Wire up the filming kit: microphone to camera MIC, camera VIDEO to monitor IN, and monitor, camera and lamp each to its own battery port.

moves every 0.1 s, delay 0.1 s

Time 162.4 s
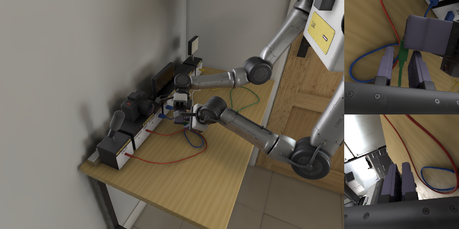C538 R506656435488548413506588548006e592622482 L515658436456576547511452587026e603635368

hold
hold
L500500500500500500474
hold
hold
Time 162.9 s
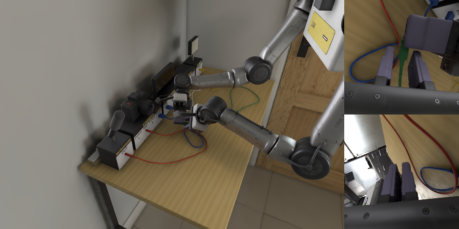C538 R505656435488548413506588548006e591622482 L515658436456576547511452587026e603635368

hold
hold
hold
hold
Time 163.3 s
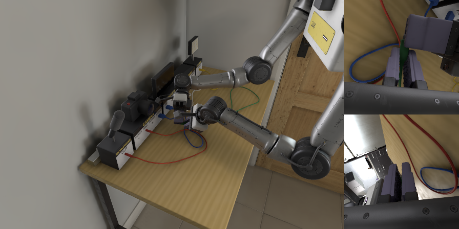C538 R505656435488548413506588548006e591622482 L515658436456576547511452587011e603635368

hold
R500500500500500499524
hold
R500499500500500500500
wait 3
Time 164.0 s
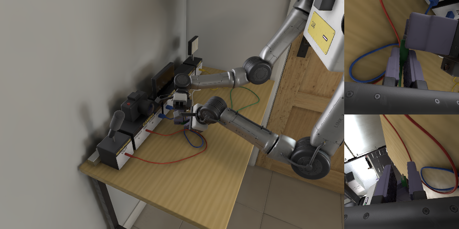C538 R505656435489548413506588548025e591622482 L515658436456576547511452587011e603635368

hold
hold
R501497506
R502492517
R506491527504502500500 L497501501498501501500
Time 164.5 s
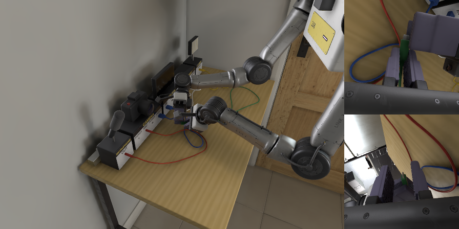C538 R506655437489548413506588548030e592622482 L515658435456576547511452587011e603635368

R511494531510504500500 L491502502495503502500
R515498531515505500500e523513512 L485504503491506503500
R517500530517506500500 L480506503488508504500
R517501530518507500500 L477506504486510505500
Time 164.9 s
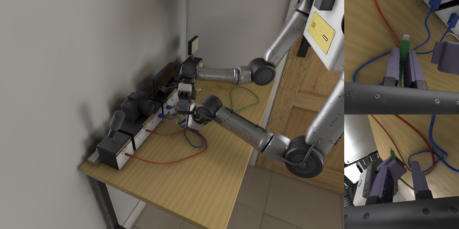C538 R511653450484561423510579561030e599627488 L511660437456579543518461590011e598634369

R517502529518507500500 L477506505485510505500
R517502529518507501500 L476506505484510504500
R516502530517507501500 L476506505485511503500
R516502530517508501500 L476506504486510503500
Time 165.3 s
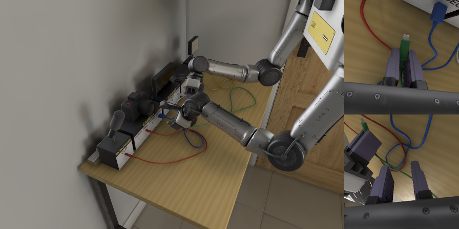C538 R519653462476579444517560578030e609631493 L500662439456584531534484592011e586630372

R517501530517508502500 L476507504487509503500
R518501530517508502500 L477508505491507502500
R517501530517508503500 L480508505496504501500
R516500530517508503500 L486506504
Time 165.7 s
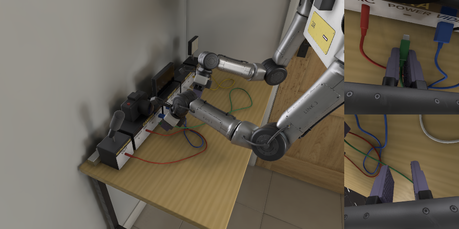C538 R526654475469590469526540588030e618634499 L490666441456587523546499589011e574625377

R517500530517509504500 L494503501
R518500530517509504500 L499501500
R518500530516508504500
R516499530516508505500 L500500500
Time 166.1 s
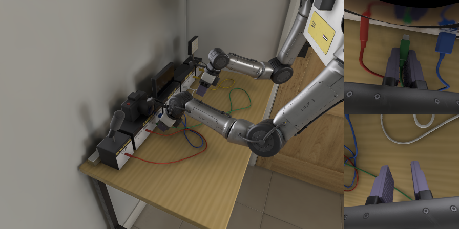C538 R534654488462592496536518592030e627635505 L488667442456587523546500589011e571623379

R515499528515508505500
R513499523513506504500
R510499517509505503500
R506499511506503503500
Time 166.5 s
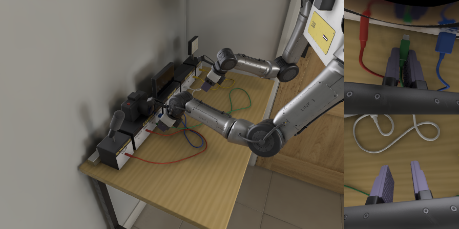C538 R540653499457588519544502590030e635636509 L488667442456587523546500589011e571623379

hold
hold
hold
hold
hold
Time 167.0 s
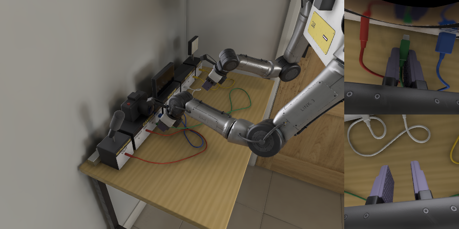C538 R541653501455586523546500589030e638636510 L488667442456587523546500589011e571623379

L497500502
L493500503
L492500504
L494500503
L495499503
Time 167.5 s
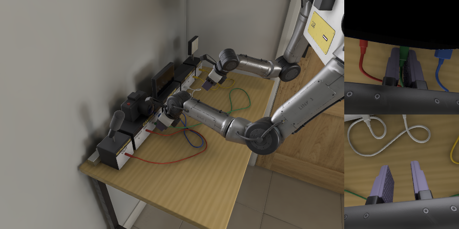C538 R541653501455586523546500589030e638636510 L486667443456587523546500589011e570622381

L494498503
L491497504500500501500
L489496505
L487494506501500502500
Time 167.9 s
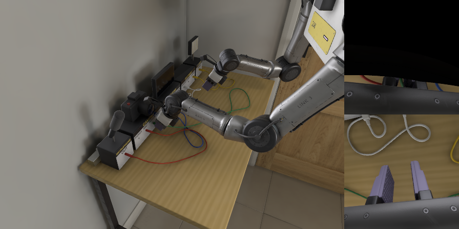C538 R542653500455586523546500589030e638636510 L484667443456587523546500589011e568621382

L486493507501500503500
hold
hold
hold
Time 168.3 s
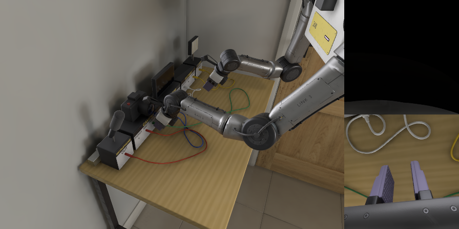C538 R543653500456587523546500589030e638636510 L484667444456587522546500589011e567620384

L486493507
hold
R493498503 L486493507
R491497504
R491497505
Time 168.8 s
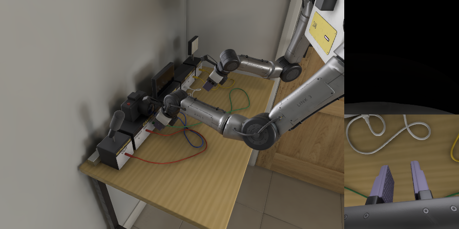C538 R542653500456587523546500589030e638636510 L484667444456587522546500589011e567620384

hold
hold
hold
L491495505502500502500
L496497502501500501500
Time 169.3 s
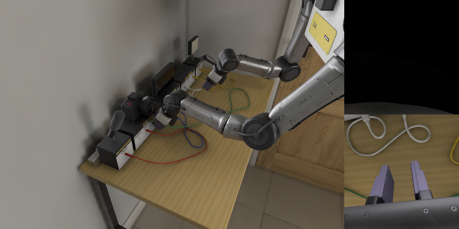C538 R541653501456587523546500589030e637636510 L484667444457587522546500589011e567620384

L499499501
L501500500
L501500500
hold
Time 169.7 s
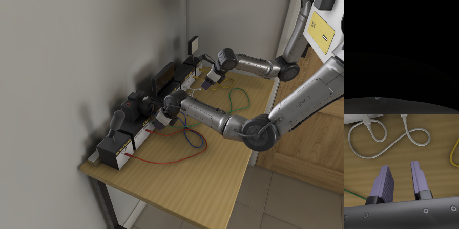C538 R540653501455586523546500589030e637636510 L484667444456587523546500589011e568621383

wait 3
R502500499
R503501498
R504501497
R503501498
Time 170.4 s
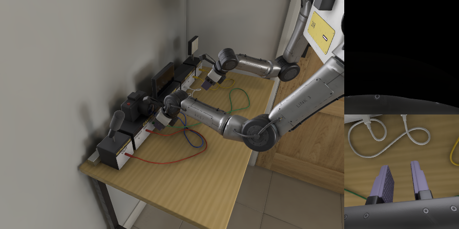C538 R541653501455586523546500589030e637636510 L484667444456587523546500589011e568621383

hold
hold
L502500499500500500519
hold
hold
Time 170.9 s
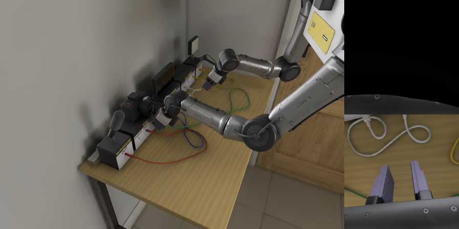C538 R541653501455586523546500589030e638636510 L484667444456587523546500589011e568621383

hold
hold
L499500500
hold
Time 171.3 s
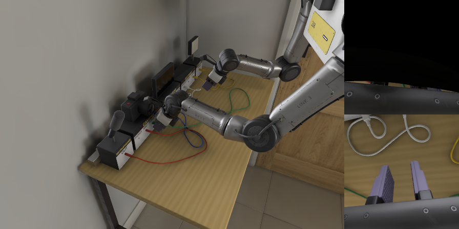C538 R541653500455586523546500589030e638636510 L484667444456587523546500589030e569622382

Le494496493
Le486491485
Le482487481
L500499500e481485482
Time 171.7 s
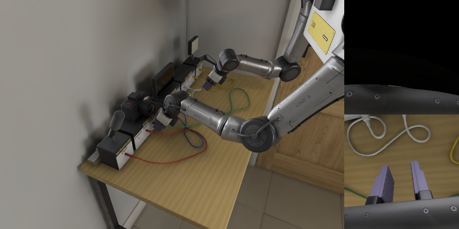C538 R541653501455586523546500589030e638636510 L484667444456587522546500589030e566620379

Le481484484
Le481483485
Le481482487
Le481481489
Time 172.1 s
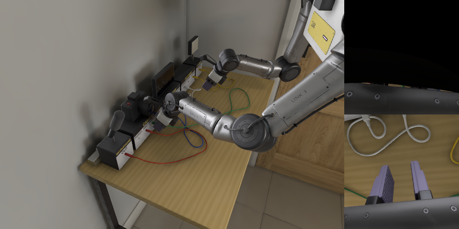C538 R541653501455586523546500589030e638636510 L484667444456587522546500589030e558613373

Le481479491
Le482479493
Le482478495
Le482478497
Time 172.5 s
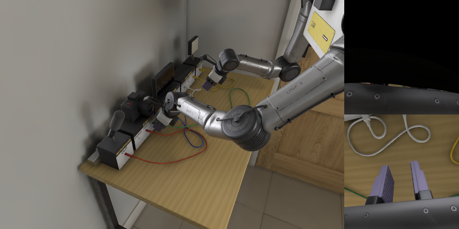C538 R541653500455586523546500589030e638636510 L484667444456587523546500589030e550605369

R500499501 L500499500e484478497
R499495509 L503490498e488482492
R497489519 L507479497
R495482531 L514476500501496497500
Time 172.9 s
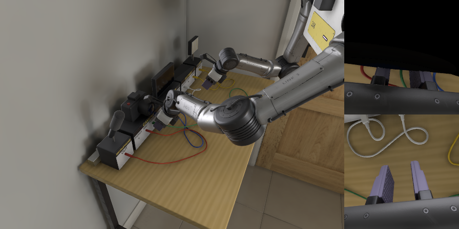C538 R541652503455586523546500589030e638636511 L485664443456587523546500589030e543596367

R494477539 L521479504503492495500
R494477540 L527487508504488493500
R494479537 L531495510504485491500
R495483529 L532499511504484490500
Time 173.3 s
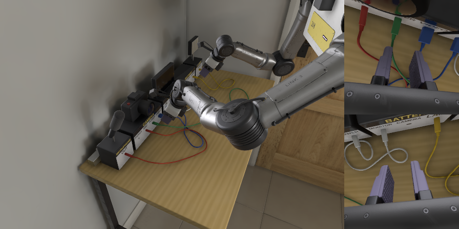C538 R539643518455586523546500589030e635633520 L495657445460589521533493594030e544595362

R497488521 L531499512504484491500e506509506
R498494511 L531500511503483491500e506509507
L531501510503483491500
R500500500 L532502511503483491500
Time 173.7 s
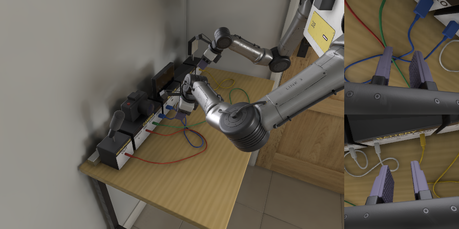C538 R538638526455586523546500589030e633631525 L508656449468593516507485599030e546599364

L532502511502483492500
L531503511502483492500
L531504511502483492500
L531504510501483492500e510513511
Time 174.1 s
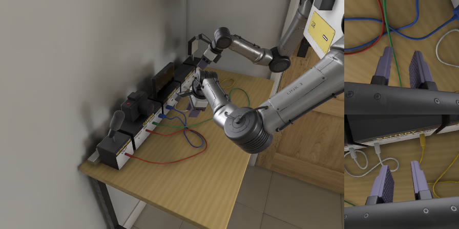C538 R538638526455586523546500589030e632631525 L522657454476596512480483596030e551606368

L532503511501483492500
L531504511500483493500
L532504511500483493500
L532503511500482493500
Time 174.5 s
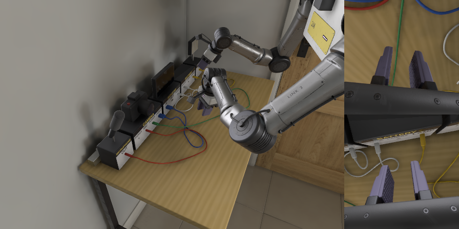C538 R538638526455586523546500589030e632631525 L535659458484598508455486588030e556612373

L531502511500482493500
L531502511499482493500e515512515
L531502511498482494500
L530502511498483494500
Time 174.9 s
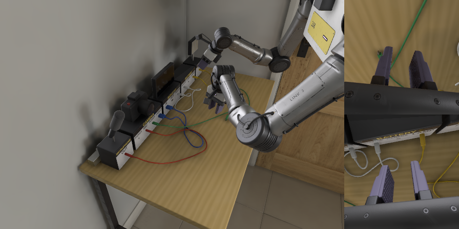C538 R538638526455586523546500589030e632631525 L549660462493600504432492573030e564618379

L528502509498485494500
L522501507499488496500
R500500500 L515500505499491497500
L508501503
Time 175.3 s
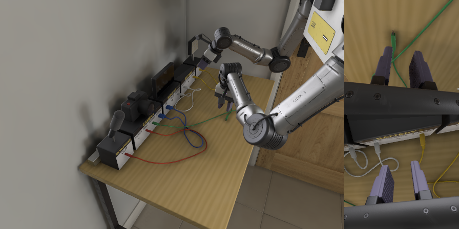C538 R538638526455586523546500589030e632631525 L560660466499600501418499557030e571623385

hold
L500500500
hold
L500501499500499500491
L499509492500495500500
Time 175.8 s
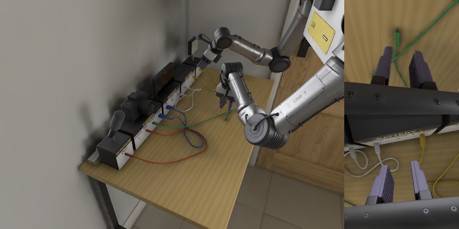C538 R538638526455586523546500589030e633631525 L561661466500600500417500555030e573624386

L498518484500492500500
L498523481500491500500e508505482
L498524484500492500500e507504485
L498522491
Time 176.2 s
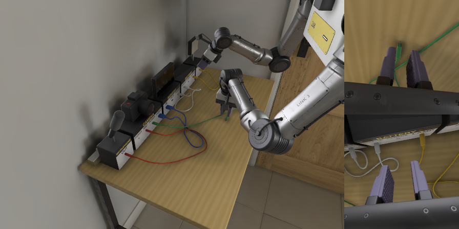C538 R538638526455586523546500589030e633631525 L560667461500600500412500547021e575626381

L499519497500498500500
L501511500
hold
hold
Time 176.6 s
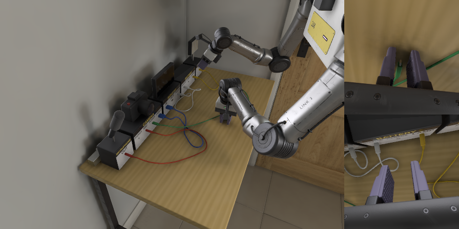C538 R538638526455586523546500589030e633631525 L560675458501600500410501543021e578627379

hold
R500500500500500499496 L499500500500500500479
hold
R500500500500500500500
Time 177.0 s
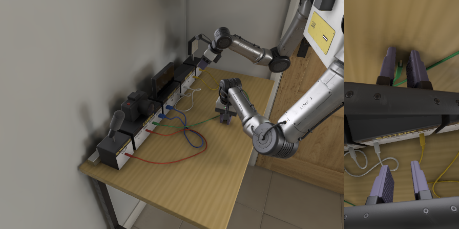C538 R538638526456587523546500589030e632631525 L560675458500600500410500543021e578627379

hold
hold
hold
hold
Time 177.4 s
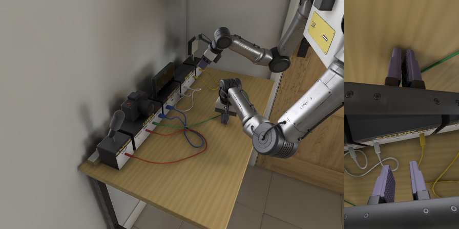C538 R538638526456587523546500589026e632631525 L560675458500600500410500543006e577627379

hold
R501501497499500500500 L501495501
R503502491497498500500 L501484500
R506504486496497501500 L499476501502502500500
R507505484495497501500 L497474503505506500500
R506504483495497501500 L496479505507510500500e489494493
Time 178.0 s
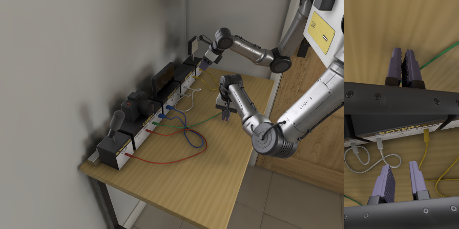C538 R539639523455587519544503590026e634632524 L560669459500600501410500544006e577626378

R506504484495496501500 L494486507510512500500
R506504483495496501500 L493491507512513500500
R507504484495497501500 L494493508513514500500
R507505484495497501500 L494494508512514501500
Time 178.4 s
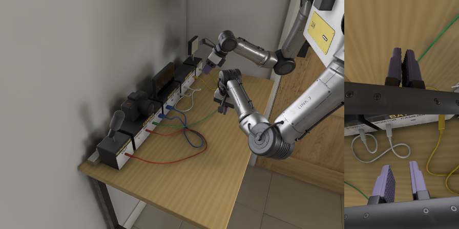C538 R542641516453587510539510591026e638633521 L557662462502599515419493558006e573624375

R506505484495496501500 L494495508512514502500
R506504484495496501500 L494495508513513503500
R507504484495497501500 L493496507513513504500
R507504484495497501500 L493497507513513504500
